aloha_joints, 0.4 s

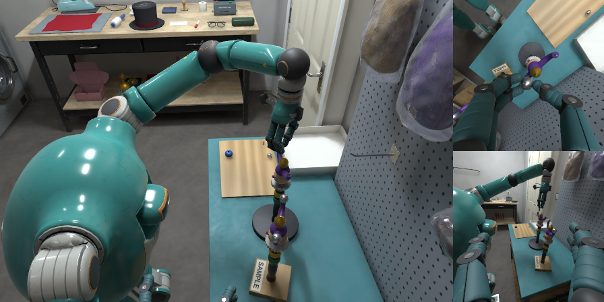R joints 16 46 62 127 -42 89 -120, 267 -306 410, 32 95 -7, 94 -31 13, 126, tips 0 -75 146, 12 74 147, -12 74 147. L joints 124 50 -76 78 -68 104 101, 506 102 374, -1 0 -100, 73 69 0, 14, tips 0 15 145, 12 -17 147, -12 -15 146. Torso joints 454. Base. Camera 323 -564 934, 4 76 -65, 100 -6 -1
[2.162, 0.874, -1.318, 1.354, -1.185, 1.816, 1.762, 0.11, 0.000, 0.015, 0.145, 0.012, -0.017, 0.147, -0.012, -0.015, 0.146, 0.271, 0.801, 1.079, 2.214, -0.740, 1.554, -2.092, 1.00, 0.000, -0.075, 0.146, 0.012, 0.074, 0.147, -0.012, 0.074, 0.147, 0.454, 0.000, 0.000, 0.000]

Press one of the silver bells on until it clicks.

[2.191, 0.715, -1.353, 1.193, -1.190, 1.788, 1.670, 0.00, 0.000, 0.010, 0.143, 0.012, -0.012, 0.146, -0.012, -0.013, 0.146, 0.269, 0.797, 1.076, 2.215, -0.742, 1.555, -2.093, 1.00, 0.000, -0.075, 0.146, 0.012, 0.074, 0.147, -0.012, 0.074, 0.147, 0.455, 0.000, 0.000, 0.000]
